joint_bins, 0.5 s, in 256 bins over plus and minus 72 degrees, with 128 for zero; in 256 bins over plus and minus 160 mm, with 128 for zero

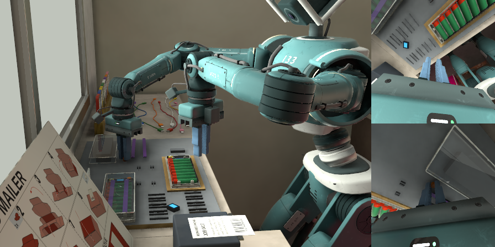R joints 94 16 -108 65 -79 77 0, 566 -92 31, 0 0 -100, 73 -68 0, 10. L joints 100 50 -90 122 99 -93 21, 370 172 132, 0 0 -100, -78 -62 0, 13. Torso joints 361. Base. Camera 517 1170 485, -10 -96 -27, -99 11 0

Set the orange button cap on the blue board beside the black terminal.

138 139 131 157 128 133 125 1 128 128 128 128 128 128 128 31 128 128 128 128
